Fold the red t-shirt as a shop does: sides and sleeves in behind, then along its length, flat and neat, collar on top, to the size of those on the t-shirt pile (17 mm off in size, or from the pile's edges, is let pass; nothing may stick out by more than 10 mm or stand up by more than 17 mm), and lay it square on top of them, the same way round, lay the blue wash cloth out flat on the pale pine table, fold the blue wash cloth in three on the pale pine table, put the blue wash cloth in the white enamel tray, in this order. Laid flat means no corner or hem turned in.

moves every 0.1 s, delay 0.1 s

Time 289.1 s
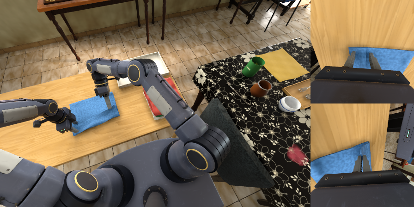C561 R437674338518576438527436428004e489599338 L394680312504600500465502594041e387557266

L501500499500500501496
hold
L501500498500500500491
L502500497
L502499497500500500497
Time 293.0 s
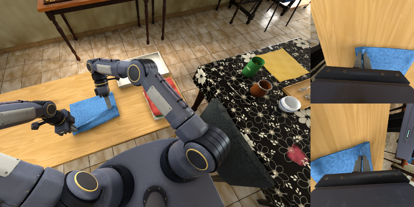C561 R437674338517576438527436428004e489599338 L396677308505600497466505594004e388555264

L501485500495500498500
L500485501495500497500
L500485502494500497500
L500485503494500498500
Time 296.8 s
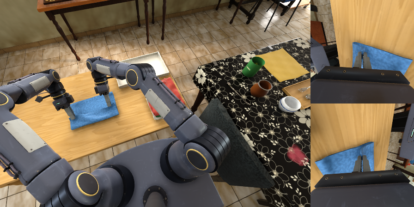C561 R436676343517578440527438427004e487604336 L390676323526579445473561574004e387584292

L501503500
hold
hold
hold
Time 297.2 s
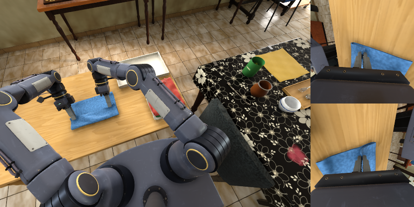C561 R435678343516579441528438426004e487604336 L390678323526579444473562574004e387586293

R502498498500500500510 L501498498500500500510
R503497496500500500514 L502497497500500500514
R503497496 L502496496
R503496496500500500518 L502496496500500500513
R502497496 L502497497
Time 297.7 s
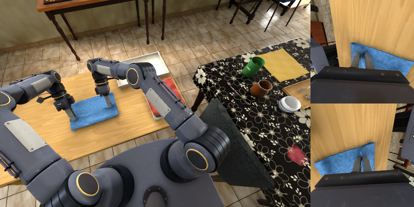C561 R436677342517579441528438426015e488602337 L391677322526579444473562574018e386585292

L502497498
R501498500 L501498500
R500497503 L500498503
R499497505 L499498505
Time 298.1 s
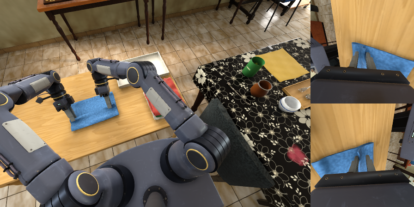C561 R436676341517579440527438426022e488601337 L391676322526579444473562574022e386584292

R499498506 L498497507
R499497506 L498496508
R499496507500500500503 L498496508500500500503
R498495508501500501500 L498496508501500500500
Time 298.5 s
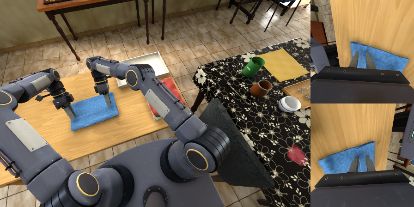C561 R435675344517579440527438426022e487604336 L390675325526579444473562574022e387586293

R498495508503500501509 L497495510503500501508
R498494509508500503500 L497494512508500503500
R498494510512500504507 L497493513512500505505
R498492512513500505500 L497492512513500505500
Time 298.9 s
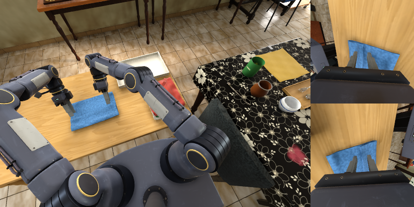C561 R434674348515582444529443423031e486604335 L388674329525582448472558577030e388585293

R498492512513500505504 L497491513513500505505
R497490512513500505500 L496490513513500505500
R498490510513500505504 L497490513513500505503
R498490509512500505500 L497490512512500504500
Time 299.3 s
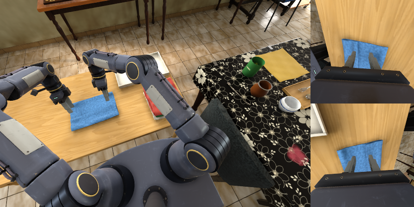C561 R432670353509592463532462413043e490588335 L386670335518592466468538587043e388575287

R498490509510500504503 L498490510510500504503
R498491508509500503500 L498490509509500503500
R499492506507500503500 L498491508508500503500
R501495503504500502500 L499494504
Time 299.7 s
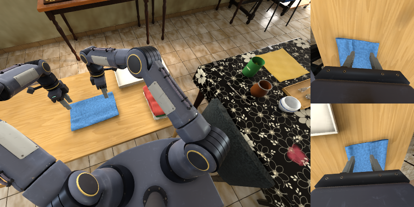C561 R431667357504597475534475409046e492582334 L385667339513597479467525591046e388571284

L501497501
hold
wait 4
L501500499
hold
